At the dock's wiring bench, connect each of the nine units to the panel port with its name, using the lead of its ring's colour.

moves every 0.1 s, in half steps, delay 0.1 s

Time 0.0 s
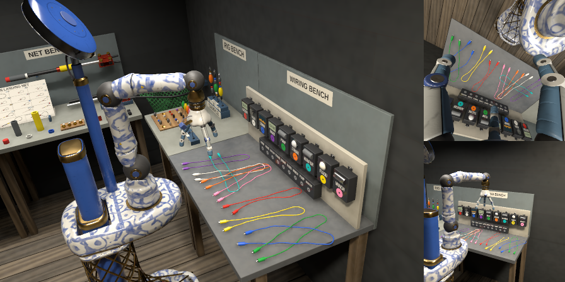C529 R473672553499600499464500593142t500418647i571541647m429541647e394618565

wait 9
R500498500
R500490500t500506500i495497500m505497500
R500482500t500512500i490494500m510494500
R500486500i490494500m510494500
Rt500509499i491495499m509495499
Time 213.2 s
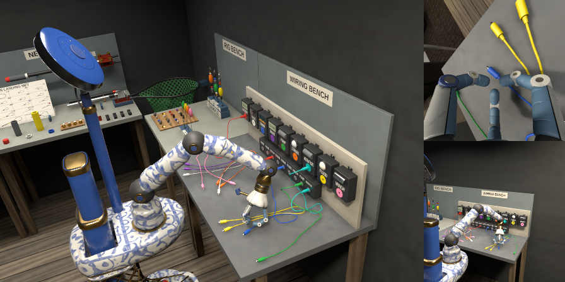C529 R513769541461585464562553558020t500482633i516509632m484509632e465678566

hold
hold
R496506498500502500500
R494514494
R494524492502504500500
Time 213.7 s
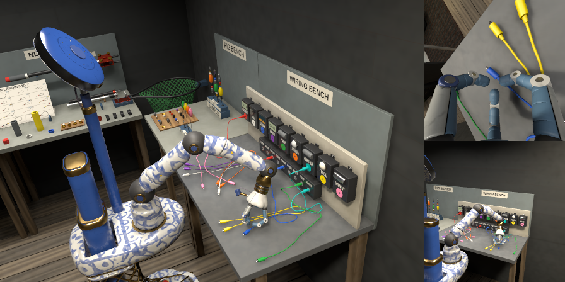C529 R512770541461585464562553557020t500482633i516509632m484509632e465678566

R494530494500504500500
R496530496500504500500
R498524500
R500516500
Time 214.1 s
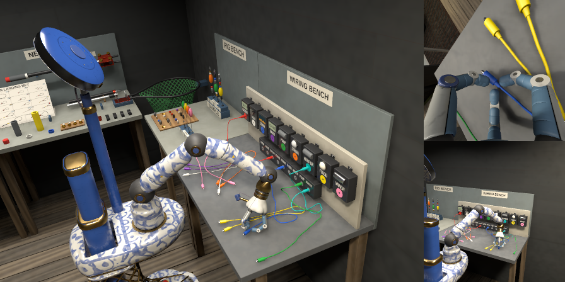C529 R511776540460585466564553556020t500482633i516509632m484509632e467680565

R500510500
hold
hold
R498502496i500501501m500501501
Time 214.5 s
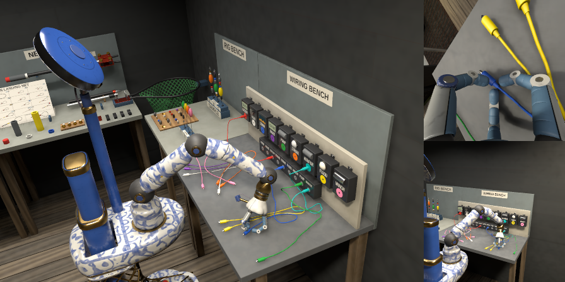C529 R512776540460585465564553556020t500481632i516508632m484508632e467680565

R496496496
R498498496i500501501
R498504498
hold
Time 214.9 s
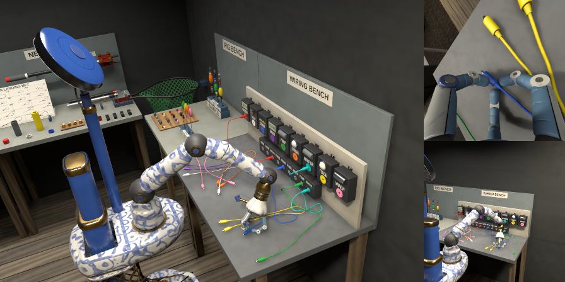C529 R511776540460585466564553556020t500482632i516509633m485509633e467680565

hold
hold
Ri495498500m504498500
hold
Rm504498500
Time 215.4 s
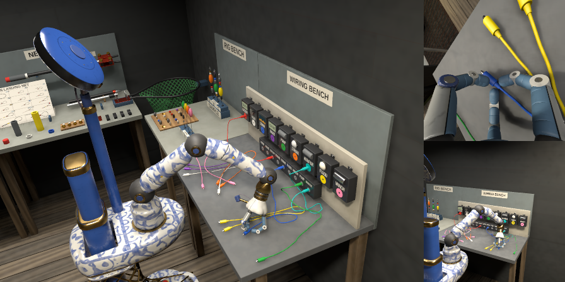C529 R511776540460585466564553556017t500482632i514508633m486508633e467680565

Ri496497500m504498500
Rt500499501i496497500m504498500
Ri496497500m504498500
Ri499499499m501500500
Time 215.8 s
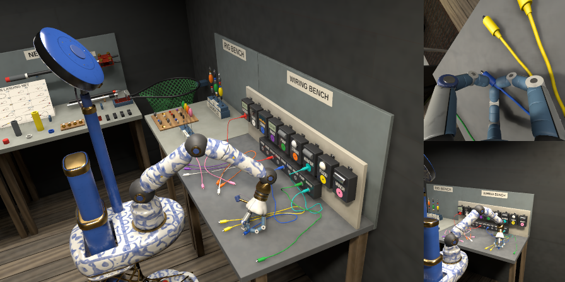C529 R511776540460585465564553556012t500481632i510505634m490506633e467680565

R500502498t500504498i494497495m505498496
hold
hold
Rt500502500m504498497
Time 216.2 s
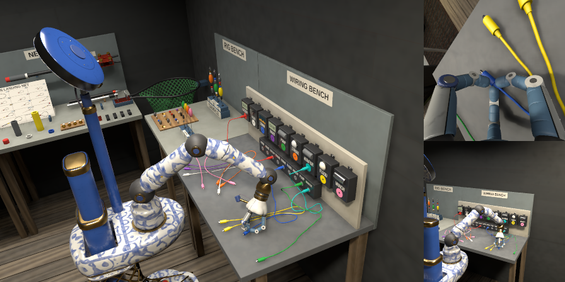C529 R511776540460585466564553556009t500484630i509505632m491505632e467680565

hold
hold
R500488500t500500501i496499498
R500470504502498500500
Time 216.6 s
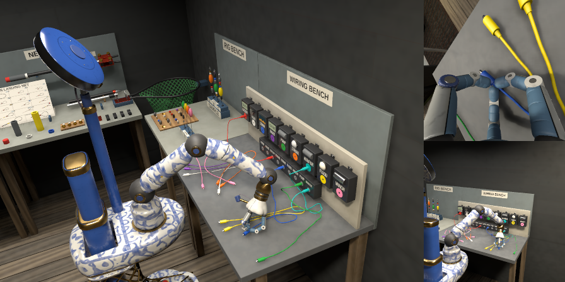C529 R511776540460585466564553556008t500484631i509504632m491504632e467680565

R501446520506490498500t500502500i495498497m505498497
R502428540514480499500t500503499i494497496m506498496
R503426570522468499500i493497496m507497496
R503434594528456499500t500503498i492497495m508497495
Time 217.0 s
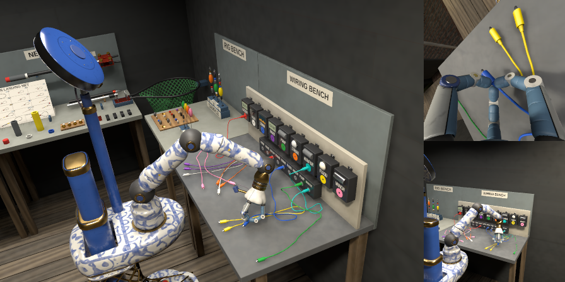C529 R512762548466589469555546570006t500486630i509504632m491504632e460672567

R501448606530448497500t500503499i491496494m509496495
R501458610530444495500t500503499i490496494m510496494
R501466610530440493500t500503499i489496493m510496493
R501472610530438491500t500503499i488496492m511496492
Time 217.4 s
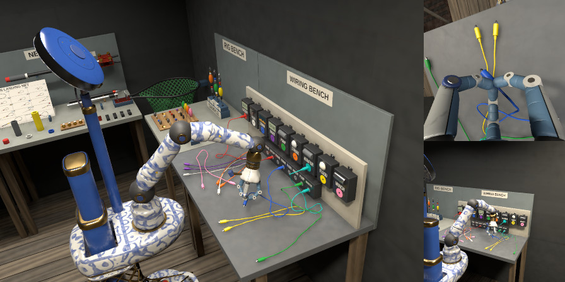C529 R513753572480595478521527594003t500490629i509502633m491502632e451665570

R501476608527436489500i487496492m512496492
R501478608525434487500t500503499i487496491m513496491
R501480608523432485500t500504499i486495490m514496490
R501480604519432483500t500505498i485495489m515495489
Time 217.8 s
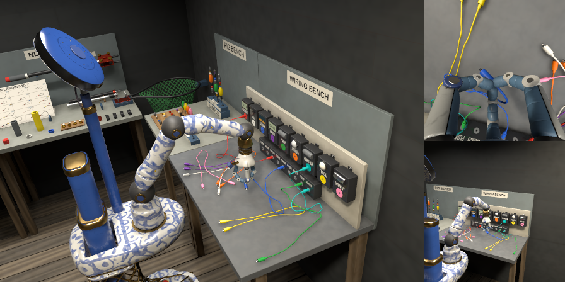C529 R514749593495599488481511597002t500490629i508501633m491501632e446661572

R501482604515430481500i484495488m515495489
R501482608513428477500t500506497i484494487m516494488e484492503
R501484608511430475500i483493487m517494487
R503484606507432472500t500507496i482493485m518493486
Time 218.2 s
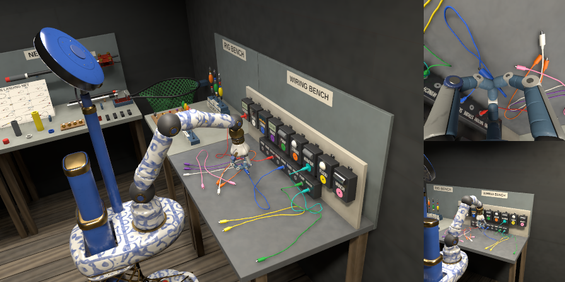C529 R514745616513599500435508576001t500491629i508501633m492502633e442659573

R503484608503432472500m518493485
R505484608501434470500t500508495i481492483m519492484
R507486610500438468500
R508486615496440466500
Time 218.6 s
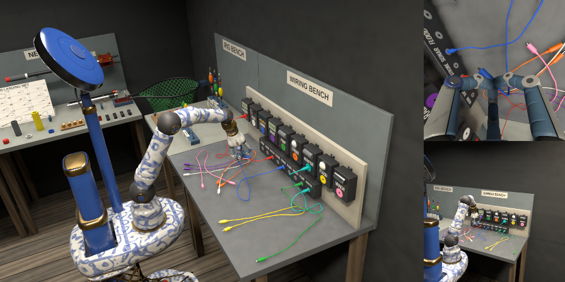C529 R516741643532594514409527530001t500491629i508501633m492501633e441659578

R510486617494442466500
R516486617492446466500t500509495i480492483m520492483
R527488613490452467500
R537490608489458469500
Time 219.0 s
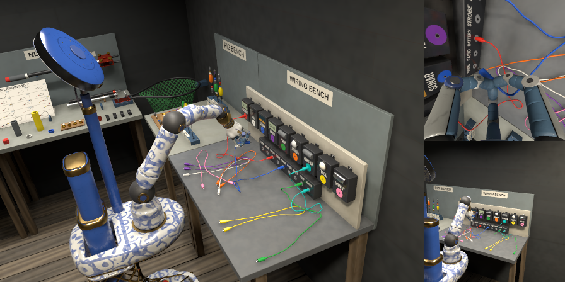C529 R520738668546586524413549490001t500492629i508502634m492502633e447665588

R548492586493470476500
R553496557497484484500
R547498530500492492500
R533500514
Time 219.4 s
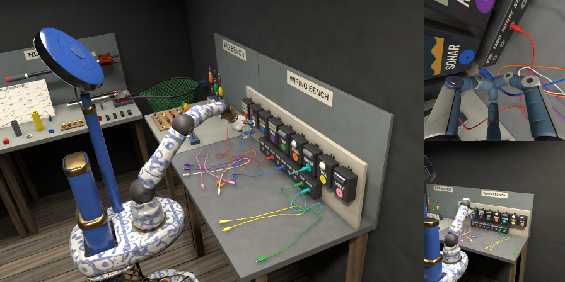C529 R529736682551581528422558475001t500492630i508502634m492502633e452672596

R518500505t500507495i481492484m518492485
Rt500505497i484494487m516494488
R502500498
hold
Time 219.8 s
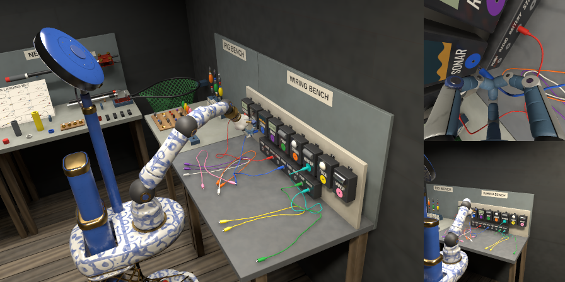C529 R532736684552580529423559475001t500492630i508502634m492502633e455675598

hold
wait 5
R504500502
R508502504
R510504504
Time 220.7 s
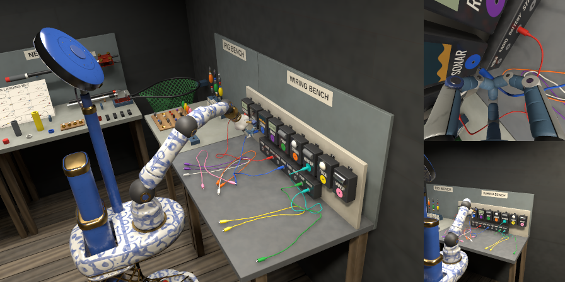C529 R532736684552580529423559475001t500492630i508502634m492502634e455675598

R510502504
R508500504
R508500504
R510500504
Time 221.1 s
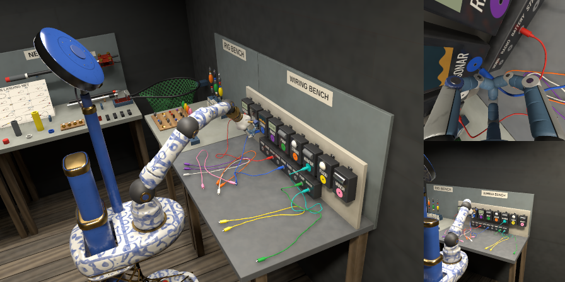C529 R534737685552581529423559475001t500492630i508502634m492502634e457678600

R510500504
R508500504
R508500504
R508500502
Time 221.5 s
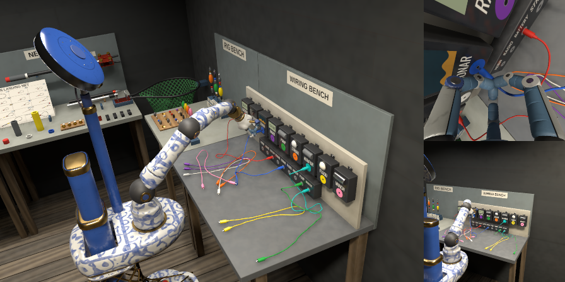C529 R537737686552580529423559475001t500492630i508502634m492502634e458680601

R510500502
R510498502
R510500504t500506496i482492486m517493486
R512500505t500508495i480491484m519492484
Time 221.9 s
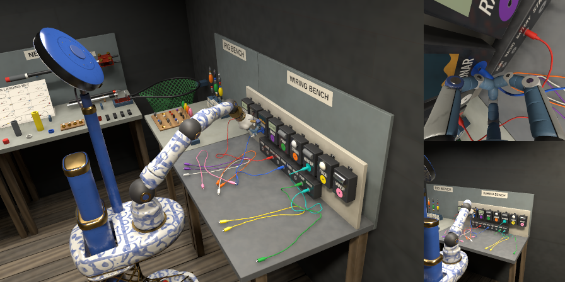C529 R538737686552581529423558475001t500492630i508502634m492502634e458681602

R514500505t500509494i479490482m520491482
R516500505
R514500503
R516500505m521490482
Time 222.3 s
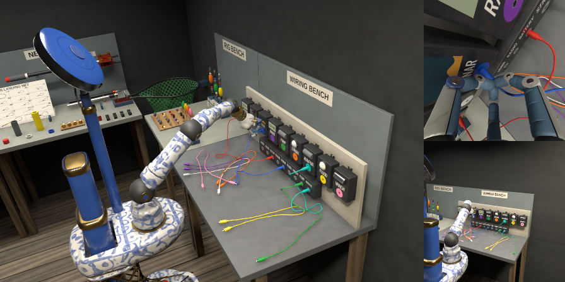C529 R539737687552581529423558475000t500493630i508503634m492503634e459683603

R518500505i478489481
R520502507500500498500
R522504507
R524504509
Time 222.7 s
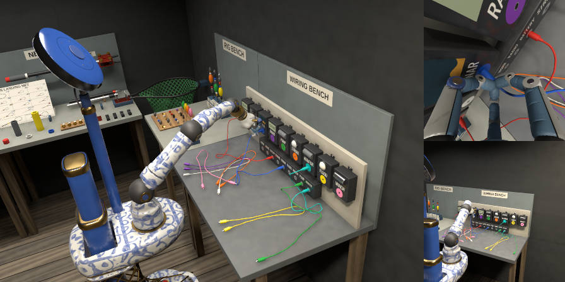C529 R540737687552581528423558475000t500495629i508505634m492505634e460684604

R504504502500500500500
hold
hold
hold
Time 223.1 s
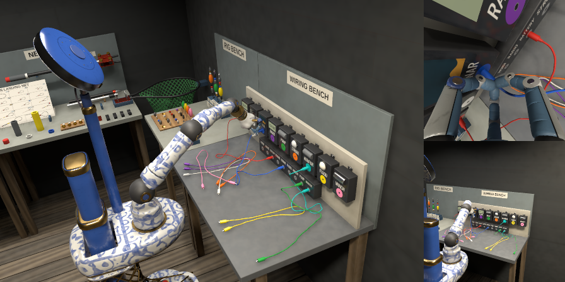C529 R540737687552581528423558475000t500494629i508504634m492504634e459683604

hold
hold
R504502500
R498502498500500498500
R496502498
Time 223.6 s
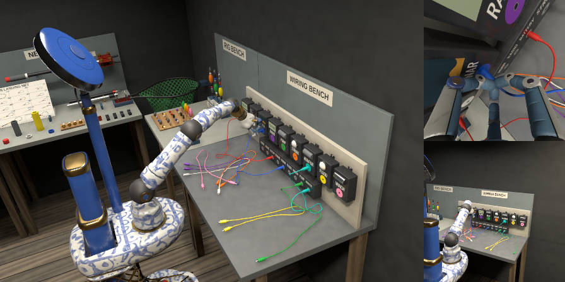C529 R539737687552581528423559475000t500493630i508503634m492503634e459682603

R496502498
R496500498t500509494
R496500498
Rm521490481
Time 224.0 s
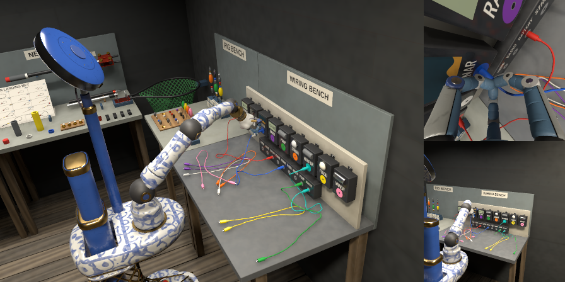C529 R539737686552580528423559475000t500492630i508501635m492502634e459681603

hold
Rt500510493
hold
Rm521491481
Rt500505496i484494486m515494487
Rt500497500i497502494m502501495
Rt500491502i506507498m493507498
Rt500491502i508508498m492508498
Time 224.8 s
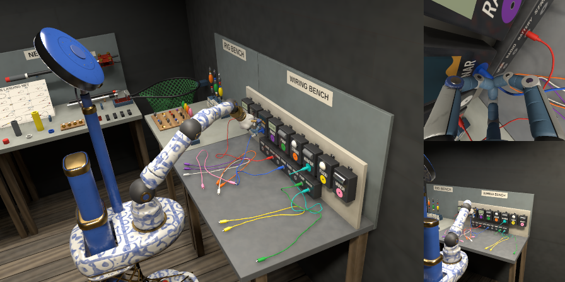C529 R539737686552580528423559475003t500489630i509503632m491503632e458681603

Ri509508500m491508500
Rt500496501i505504501m495503501
Ri501501501m499501501
Rt500498501
